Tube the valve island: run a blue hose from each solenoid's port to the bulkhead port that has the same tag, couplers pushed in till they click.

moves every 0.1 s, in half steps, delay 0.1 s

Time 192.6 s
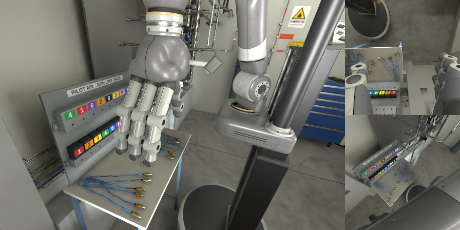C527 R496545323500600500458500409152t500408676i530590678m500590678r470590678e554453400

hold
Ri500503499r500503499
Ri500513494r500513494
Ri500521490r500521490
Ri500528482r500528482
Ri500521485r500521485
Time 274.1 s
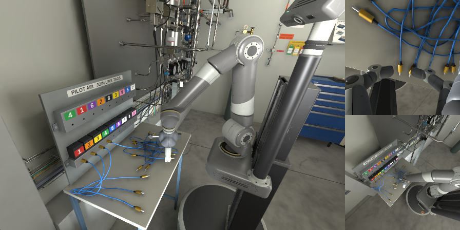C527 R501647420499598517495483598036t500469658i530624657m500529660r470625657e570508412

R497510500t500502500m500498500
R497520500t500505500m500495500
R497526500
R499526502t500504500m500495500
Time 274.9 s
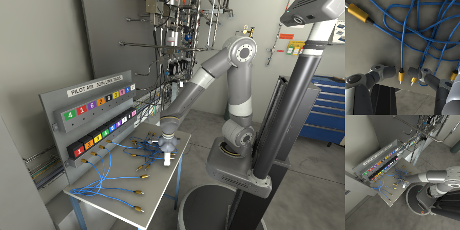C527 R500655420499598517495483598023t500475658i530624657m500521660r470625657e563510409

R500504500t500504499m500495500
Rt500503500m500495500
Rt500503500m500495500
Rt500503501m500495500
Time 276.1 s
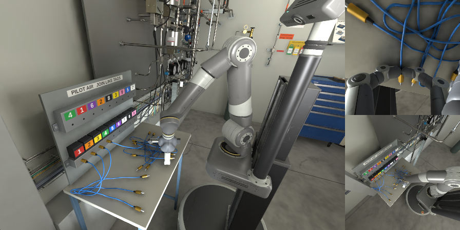C527 R500655420499598517495483598000t500485658i530623658m500508660r470624657e563510409

R500474500t500503498i500494505m500493497r500493506
R500472500t500504498i500492506r500492506
R500482500i500492506r500492506
Ri500492505r500492506
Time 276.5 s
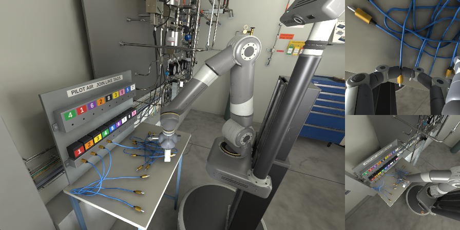C527 R500649420499598517495483598000t500484658i530615664m500507660r470616664e567509411

Ri500492505r500492505
R500500500i500492505r500492505
R503498502i500492505r500493504
R517492507500498500500i500492505r500493504
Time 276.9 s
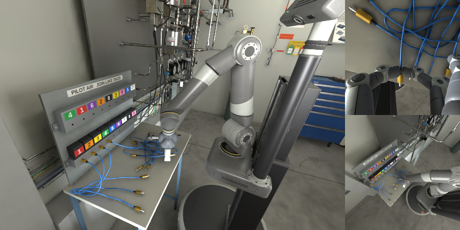C527 R500649420499598517495483598000t500484658i530606670m500507660r470606671e568508411

R533486516498494499500i500491504r500494503
R544474527500484493500
R545466533502474487500i500495502r500496502
R519464529507464483500m500493496r500496502
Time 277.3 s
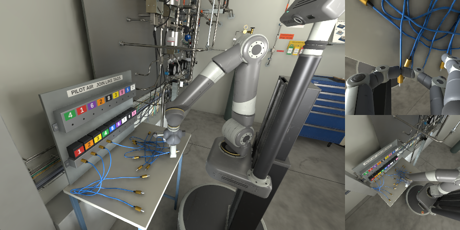C527 R509644425501598518482483597000t500484658i530596675m500507660r470599674e579507416

R489468519513456479500t500505497m500492495r500496502
R462476507517452480500t500506496m500490494
R450480501520452483500t500507496m500489493
R447478491521452485500t500508496m500488493r500498500
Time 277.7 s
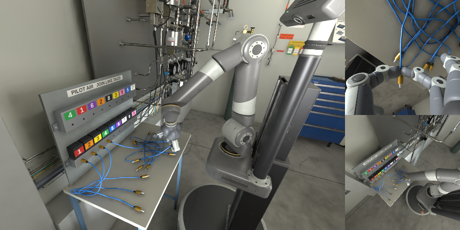C527 R505638428506596528452478585000t500484657i530595676m500506660r470596676e576507414

R447476484521450491500m500487492
R453470480520450497500
R456466475517450500500t500508495
R461462469513448502500
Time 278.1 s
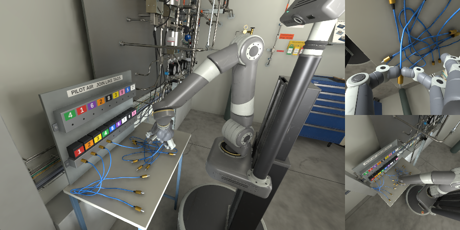C527 R493632425498590543423471557000t500485658i530595676m500507660r470594676e570508410

R464458464511446505500
R470454460509446509500
R472452457506448509500
R474456458502448511500
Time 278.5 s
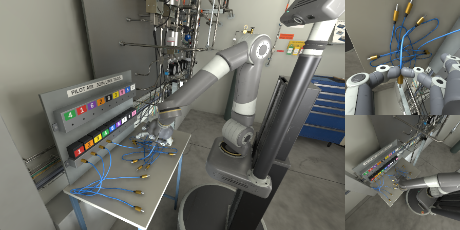C527 R485623417476586545408464519000t500485657i530595676m500507660r470594676e577507412

R473460463499448514500
R471468472495450516500e553498539
R470478480493450520500
R469488488491452523500
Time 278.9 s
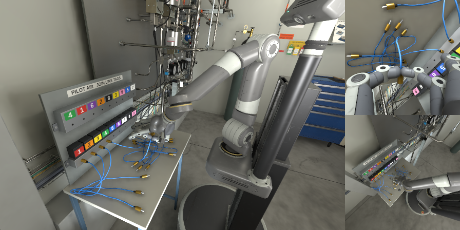C527 R477614408448581527415452479000t500485657i530595676m500506660r470594676e591506420

R470494493488454523500
R471502499486460522500
R474506506485466521500
R479508505485472517500
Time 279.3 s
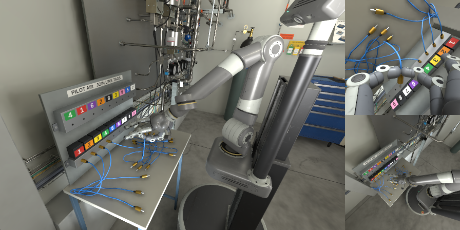C527 R471614407432573504431439461000t500485657i530595676m500506660r470594676e596507424

R486508505487478511500
R490508507490486507500e488498472
R490506507491490509500e484498471
R487506508491488509500t500507496m500489493e478498479
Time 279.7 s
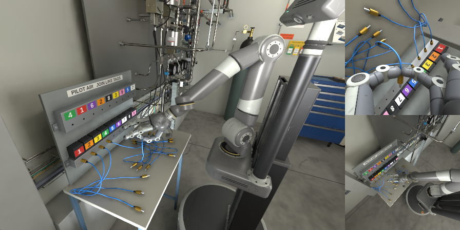C527 R468615407427568488442430457000t500485657i530595676m500506660r470594676e596507421

R487506508491488509500t500506497m500490494
R491506506492488507500t500505497i500499501m500491494
R488508506491488509500t500503498m500494496
R480512510486482512500
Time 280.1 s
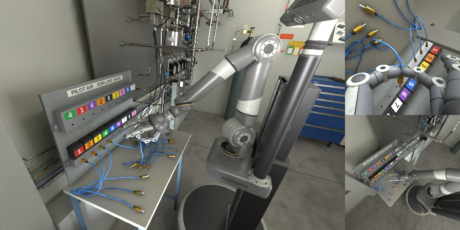C527 R465616408425562477451425456000t500485658i530595676m500506660r470594676e590506418

R475518514482474514500t500504498m500493496
R470520518479472515500
R467522518478470513500t500505497i500501499m500492495e369524520
R464524518477468515500t500506497m500490494e363538541
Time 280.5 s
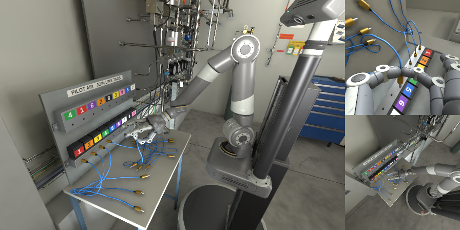C527 R459620411425550456467415459000t500484658i530594677m500506660r470594676e572508418

R460524520475468514500t500507496m500489493e368552562
R455524521475466511500t500508496m500487492e379564580
R448522524476466509500t500508495m500487491e396570588
R442520525482472507500t500509495m500486491
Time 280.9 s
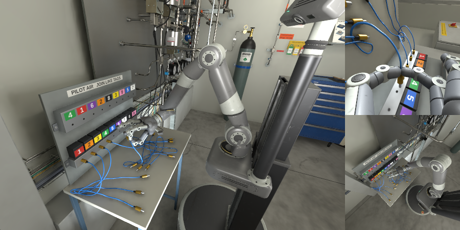C527 R450625415436533431484406469000t500485658i530595676m500506660r470594676e544518431

R445514521489478505500t500508496i500499500m500487492
R457508515496486502500t500506497i500499501m500490494r500500501
R472504512500494500500t500504498m500493496r500499501
hold
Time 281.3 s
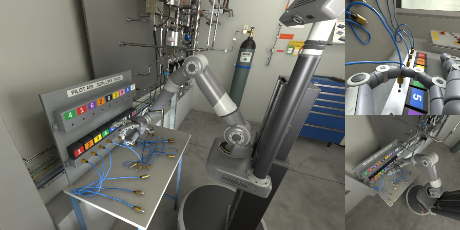C527 R440628419447527420491404474000t500485658i530594676m500506660r470595676e530531443

R497500500r500499500
hold
hold
R490500503
R484500505
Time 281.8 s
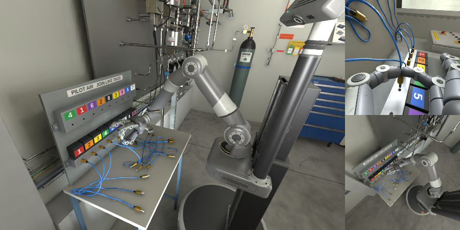C527 R439628419447527420491404474000t500485658i530594677m500506660r470593677e528532443

R482502504
R486500502
R489500502
R490500503
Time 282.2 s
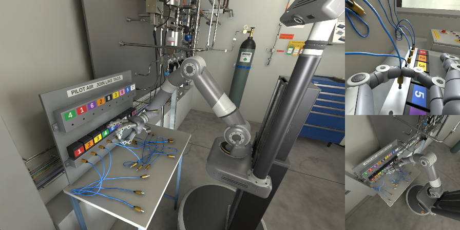C527 R435628420447527420491404474000t500485658i530594677m500506660r470593677e527533444

R495500504
R498498506
R502496511t500505497i500501499m500492495r500501500
R502496514m500492496
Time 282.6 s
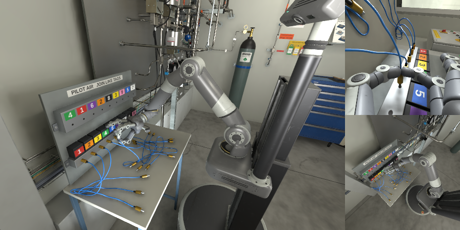C527 R434628421447527420491404474000t500485658i530594677m500506660r470593677e526534444

R504496515t500506497m500491495
R501496516t500507497m500489494
R499496514t500508496m500488493
R497496510t500509495m500486491
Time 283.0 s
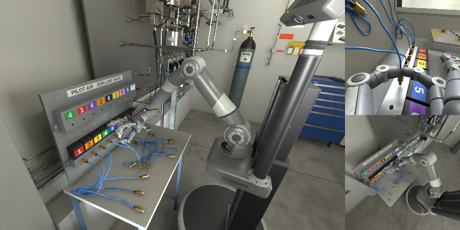C527 R435627423447527420491404474000t500484658i530595676m500507661r470595676e527534445

Rt500510494m500484490
hold
hold
R495498511t500515491i500501500m500478484r500502499
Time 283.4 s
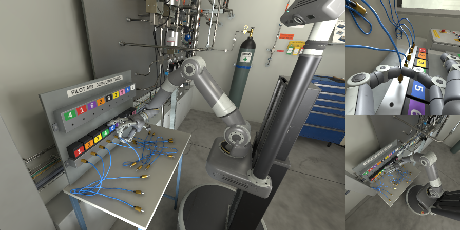C527 R435627423447527420491404474000t500484659i530595676m500507661r470595676e527534445

R492498514t500517489m500474481r500501499
R488498513t500518489m500474480
R485498511i500499500m500473480
R479498515r500499500
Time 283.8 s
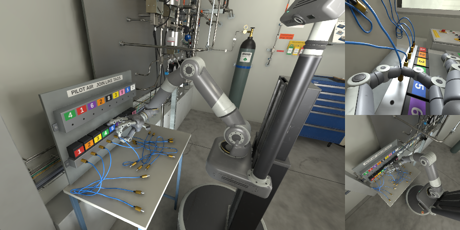C527 R435627424448527419491404474000t500485659i530596676m500507661r470595676e527534446

R473498517
R473496517
hold
R482496514
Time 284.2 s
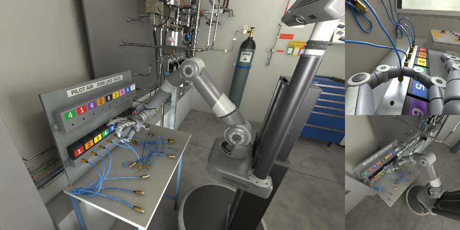C527 R434627424448527419490404474000t500485659i530595676m500507662r470594676e526535446

R492496511
R496496509
R497496508
hold
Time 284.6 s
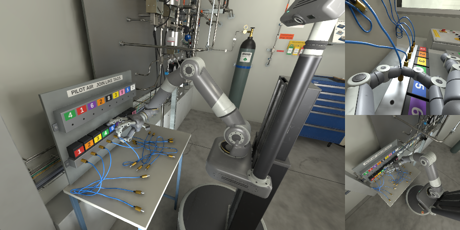C527 R434627424447527420490404474000t500485659i530595676m500506662r470594676e527534446

hold
R496498509
R496498512
R489498515
R484496515t500519488m500472479
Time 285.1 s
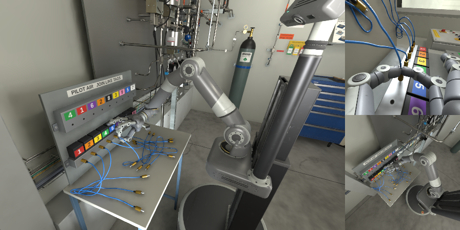C527 R434627424448527419491404474000t500485659i530595676m500506662r470594676e527534446

R478496516
R474496518
R478498516
hold
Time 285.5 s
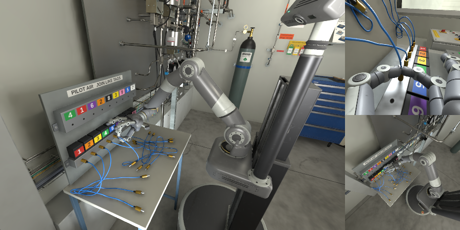C527 R433627425448527419490404474000t500485659i530595676m500507662r470594676e526535447

hold
R484496515
R491496516
R495496514
R499496512
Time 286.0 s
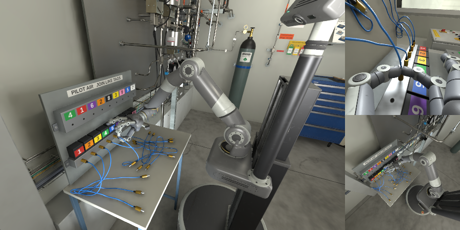C527 R434627425448527419490404474000t500485660i530595676m500507662r470594676e526535447

hold
hold
R500498510t500519487m500471477
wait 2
R498498506t500516488i500503499m500475480r500503499
R499498502t500503496i500513494m500493490r500512494
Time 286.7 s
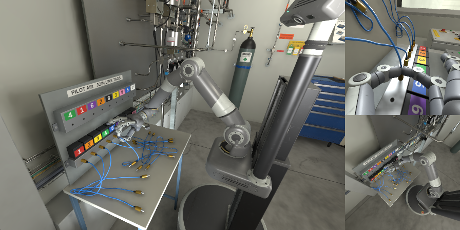C527 R434627425447527419491404474000t500486660i530595676m500507663r470594676e527535447

Rt500489497i500524486m500514496r500522487
R502498504t500483499i500522486m500522497r500521487
R512494514t500481501i500518486m500525500r500516489
R527490520504500498500m500515501r500509494
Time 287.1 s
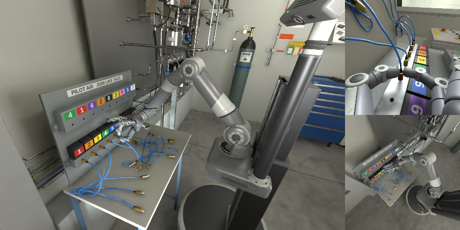C527 R434627425447527420491404474013t500479657i530615665m500515658r470612666e527534447

R548482525513496492500t500495501i500506495m500505501r500506495
R564474527524494488500t500500499r500505496
R576472518536490482500r500504497
R581478507542490474500
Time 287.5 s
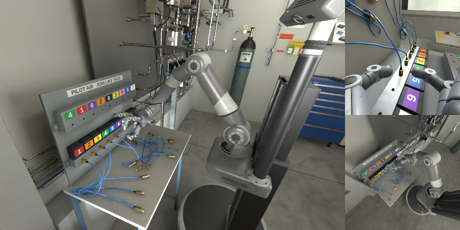C527 R443623431450537422487408464039t500468659i530625656m500530660r470622659e534527444

R586498494539492467500
R590520489536496462500
R585542493535498459500
R576552501537498460500
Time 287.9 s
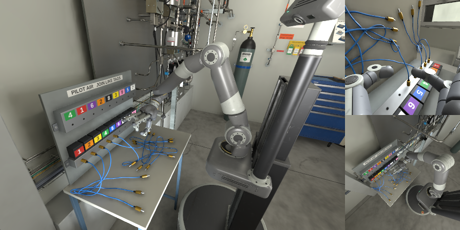C527 R463624431466568435469426440037t500469658i530625657m500529660r470625657e549516430

R553550516542500466500
R527538527549500477500
R500532527554506487500
R475532524554514495500
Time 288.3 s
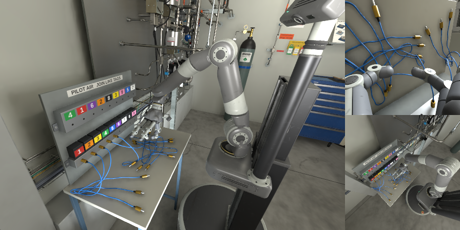C527 R475634434484590459455457422037t500469658i530625657m500529660r470625657e554513423

R447534525547516500500
R426536530542514501500
R422534529530510500500
R428526524517506500500
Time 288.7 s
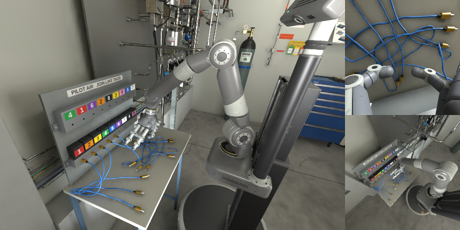C527 R465642442485599494445486418037t500469658i530625657m500529660r470625657e549515415

R446518523
R461514516504502501500r500498501
R479508509
Rr500497502
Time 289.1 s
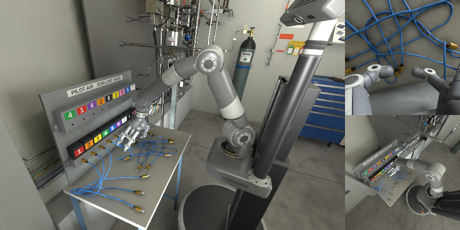C527 R453646446484599501443492418037t500469658i530625657m500529660r470626655e538520413

hold
hold
hold
hold
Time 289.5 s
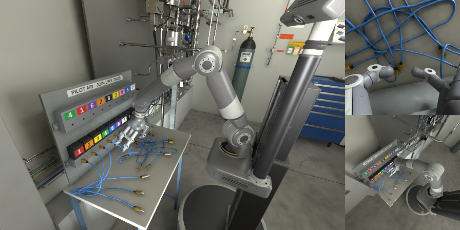C527 R452646447484599502443492418037t500469658i530625657m500529660r470624657e537521413

R497510500505510504500t500504500m500496500r500500501e496504475
R497522500509520509500t500505500m500495500e493508455
R498528499512524511500m500495500r500500501e493510445
R498528503513524512500t500504500m500495500e491514444
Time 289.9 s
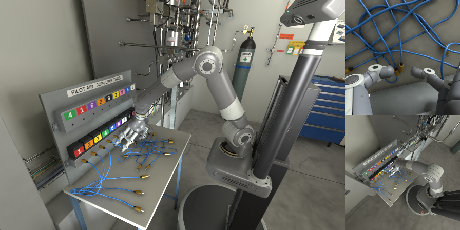C527 R452649447481598506438493422032t500471658i530625657m500526660r470626655e536521409

R499526502510516507500m500495500e486514458
R499524502t500503500m500495500e483514475
R500520503t500503500m500495500e485514487
R500514500t500504500m500495500e490510490
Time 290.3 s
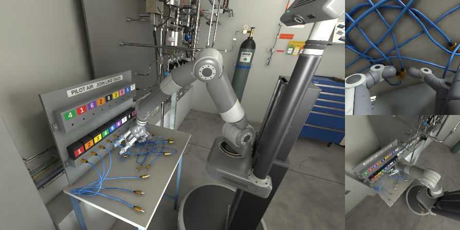C527 R451654447476596515430493429023t500474658i530625657m500521660r470626656e534524400

Rt500504500m500495500e493506492
Rt500504500m500495500
Rt500504500m500495500
Rt500504500m500495500
